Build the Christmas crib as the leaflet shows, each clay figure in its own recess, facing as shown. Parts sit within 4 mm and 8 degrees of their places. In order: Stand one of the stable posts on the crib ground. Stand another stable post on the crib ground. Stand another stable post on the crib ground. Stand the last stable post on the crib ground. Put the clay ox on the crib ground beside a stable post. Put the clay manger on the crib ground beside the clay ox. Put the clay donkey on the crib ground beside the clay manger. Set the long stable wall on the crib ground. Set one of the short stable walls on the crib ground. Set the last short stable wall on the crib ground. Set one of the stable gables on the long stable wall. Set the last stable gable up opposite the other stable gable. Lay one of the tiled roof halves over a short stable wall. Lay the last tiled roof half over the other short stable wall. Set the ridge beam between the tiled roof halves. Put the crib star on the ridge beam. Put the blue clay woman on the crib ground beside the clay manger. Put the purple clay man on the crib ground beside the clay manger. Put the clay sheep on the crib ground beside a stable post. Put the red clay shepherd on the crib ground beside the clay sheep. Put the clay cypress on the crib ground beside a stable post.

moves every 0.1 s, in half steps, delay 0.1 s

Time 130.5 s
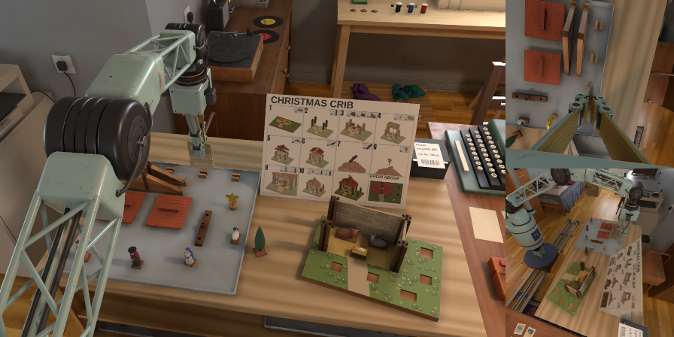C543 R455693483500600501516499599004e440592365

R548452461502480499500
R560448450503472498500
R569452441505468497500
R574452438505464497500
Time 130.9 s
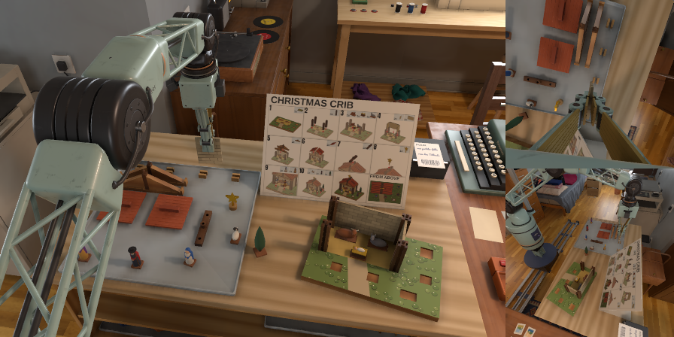C543 R465683474501600503500497600004e446575355

R574456438504462495500
R575458440504462495500
R575460437504464492500
R577462436504464492500
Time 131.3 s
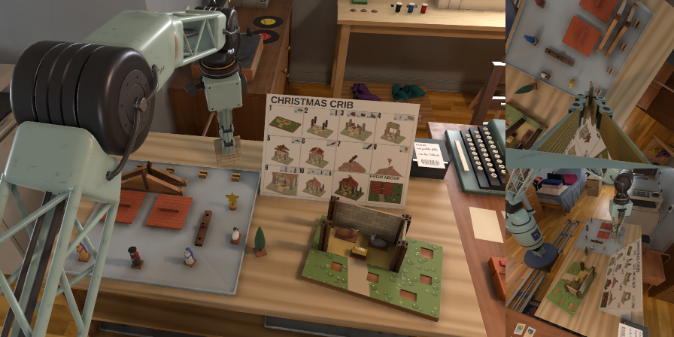C543 R479675463502600508476492597004e451563345

R577464436503464493500
R578466437501462492500
R578468437501462492500
R578470437503464490500
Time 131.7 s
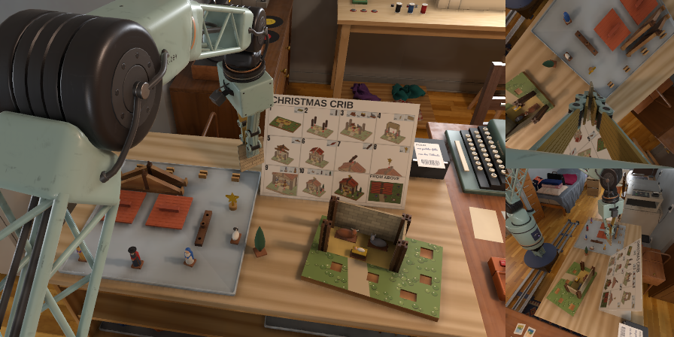C543 R497667448504599514448490585004e459547328

R579472435503464490500
R579474435503464490500
R581480435502464489500
R584484438502464489500
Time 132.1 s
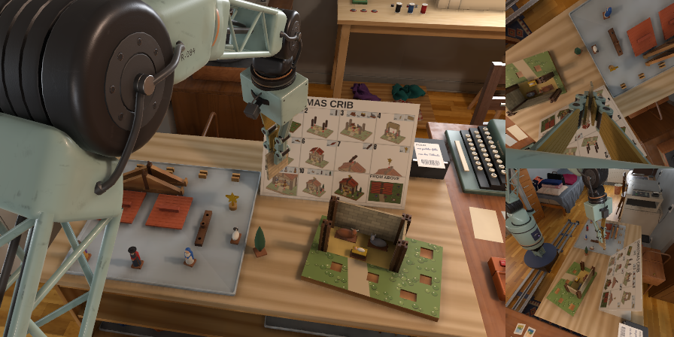C543 R511662437506598518429491570004e463541319

R585494440502464489500
R583502441502464489500
R581520445502468489500
R574530452500474490500
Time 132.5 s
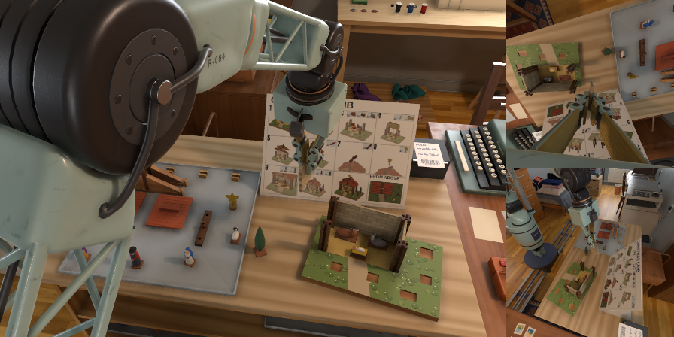C543 R528661424507597522413495549004e470536309

R557536467500484493500
R541538478501492494500
R522538489499498496500
R509530496
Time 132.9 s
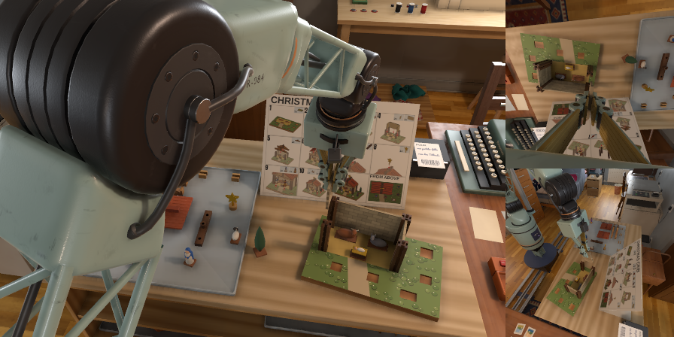C543 R541668417508597525407498536004e476536306

R500516500499500498500
R500506500
hold
hold
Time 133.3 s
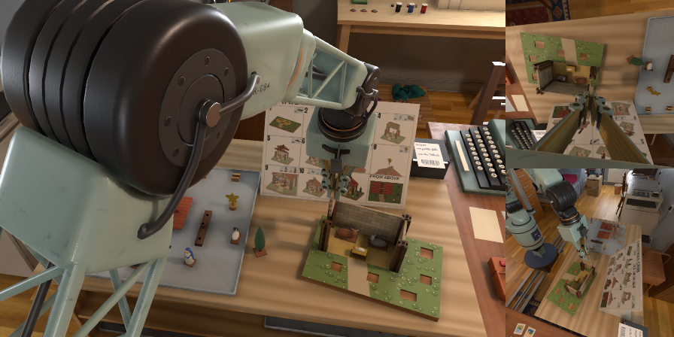C543 R542672416509597525407500536004e477537307

R497506500
R497510500498500501500
R500518500
R500520497
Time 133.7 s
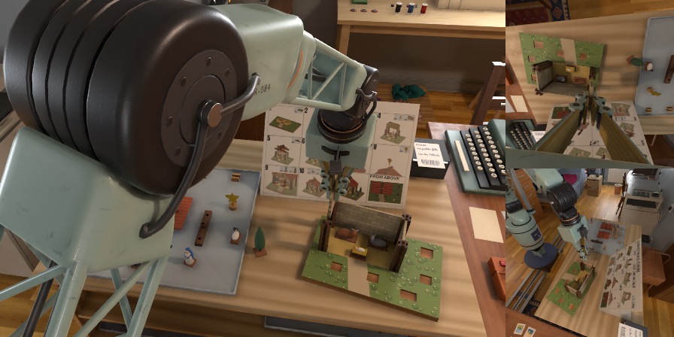C543 R542674416509597524407500536004e478538308

R499516496
R495506493
R495500496496500501500
R497500502492500503500
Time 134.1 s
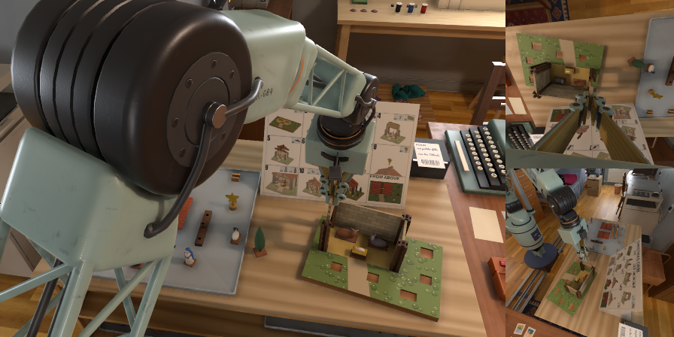C543 R541676415509597524407500536004e478538308

R497502510488500504500
R497504510486500505500
R496504505486500505500
R500504500489500505500
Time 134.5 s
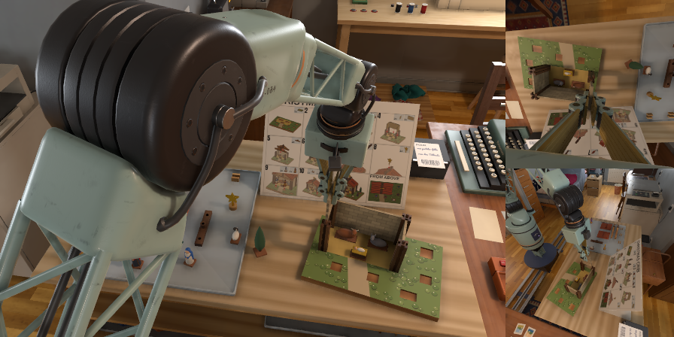C543 R541676417506599516407500536004e479542312

R499502496492500503500
R500504497492500503500
R502504506485500506500
R506506515477500509500
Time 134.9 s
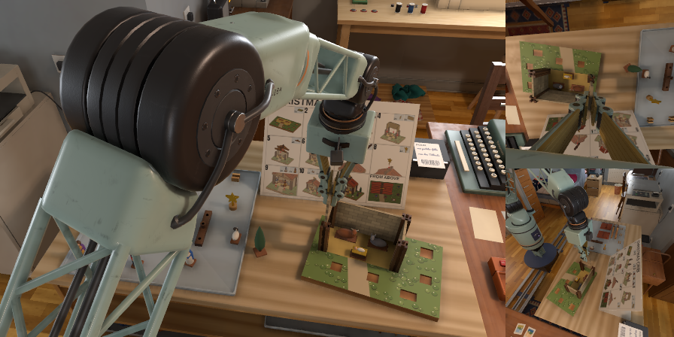C543 R541677416503600509407500536004e480545316

R507510517481500508500
R508508514
R506502508500500500500
R505504504
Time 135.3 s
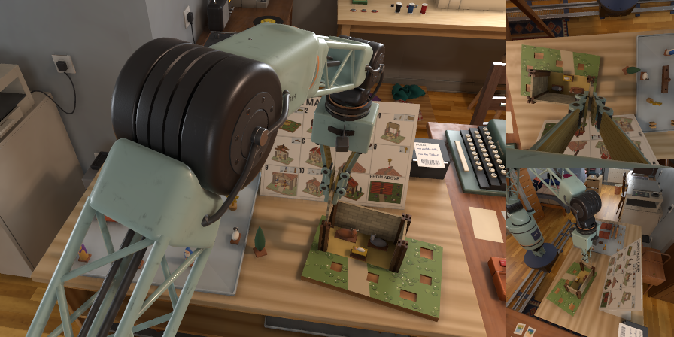C543 R542678419499600499407499536004e485556324

R506506501
R506510501
R501514502
R498514501
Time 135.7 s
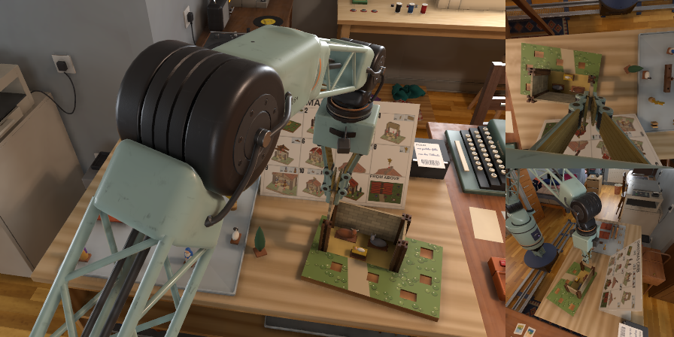C543 R543680419499600499407499536004e486557325

hold
R498504501
hold
R500500500
R500502500
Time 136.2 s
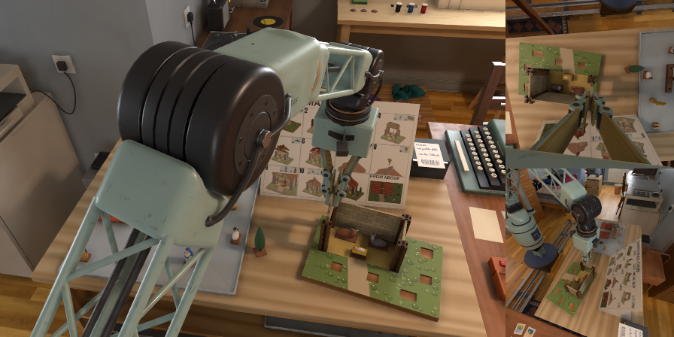C543 R543681420499600499407500536004e485557325

R500514500
R500530500
R500550500
R500562500
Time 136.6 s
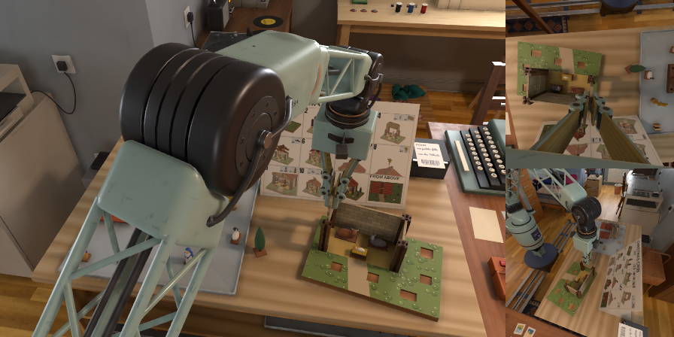C543 R543684420499600499407499536004e486558326

R500568500
R500560500
R500544500
R499532498502500499512
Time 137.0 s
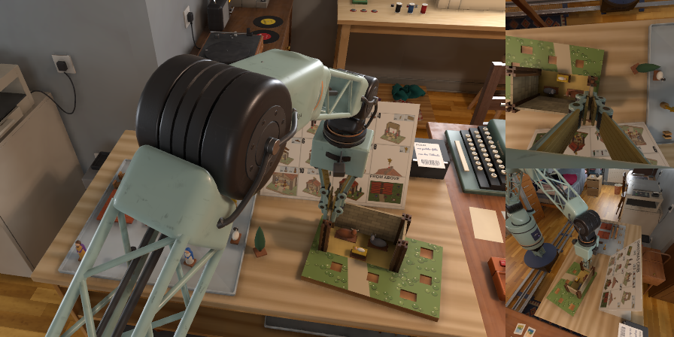C543 R543697420499600499407499536004e488563329

R499514498
R500504500500500500500
hold
hold
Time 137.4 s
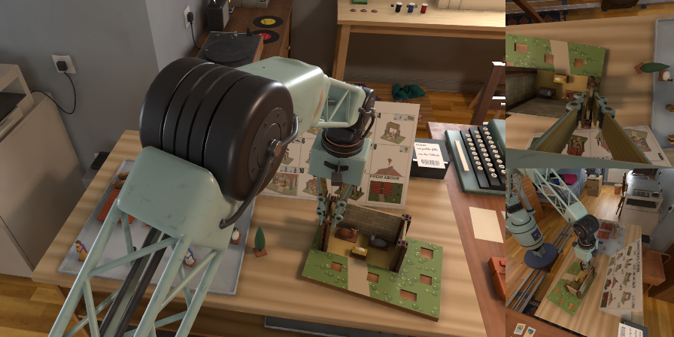C543 R543701420499600500407500536017e488563330

hold
hold
hold
hold
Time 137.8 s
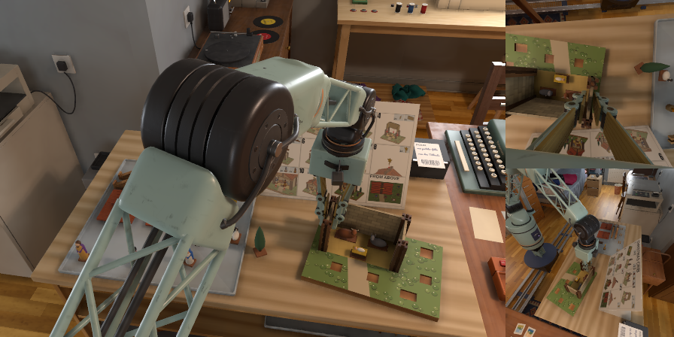C543 R543701420499600499407500536018e488564330

R500482500
R500460500
R500438500
R500434500
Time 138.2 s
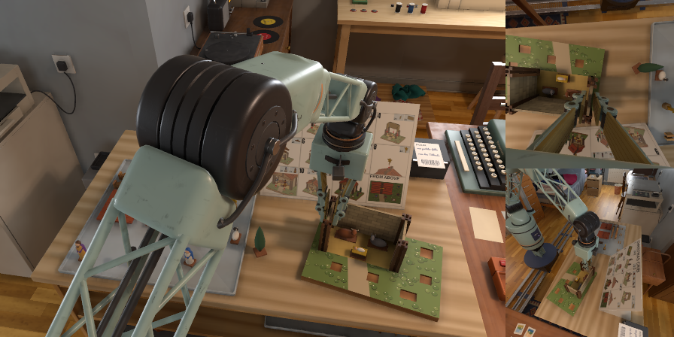C543 R543696420499600499407500536018e488562329

R494442502
R487452506498502501500
R472466512498504501500
R457472518498508501508
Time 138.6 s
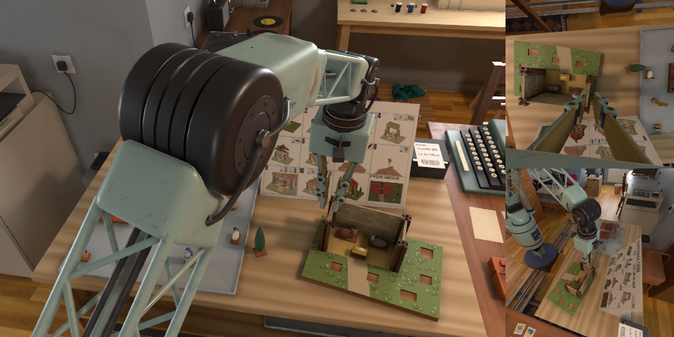C543 R541684420499600499407499537018e485558326

R431476524500516503500
R415478533501526504500
R402484538501532504500
R398488540499534506500
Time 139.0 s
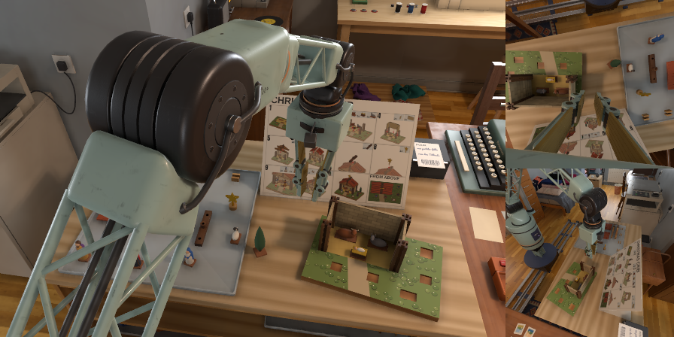C543 R524679427497600500415498552026e476554328

R395496542499536508500
R395498542499538508500
R395500542499538508500
R395502542499536508500
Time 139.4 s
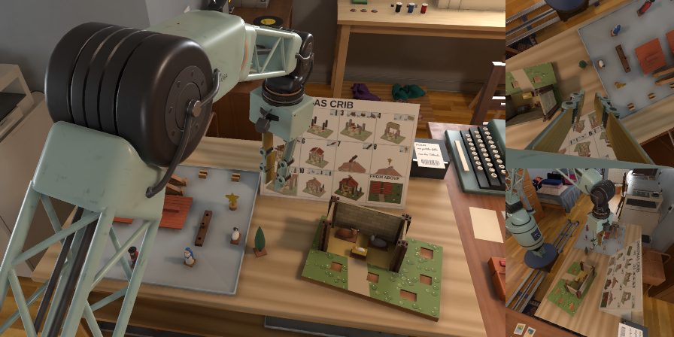C543 R505678434494600500429496570026e469554331

R396506544499536508500
R396508544499536508500
R395508542499536508500
R395506542500536510500
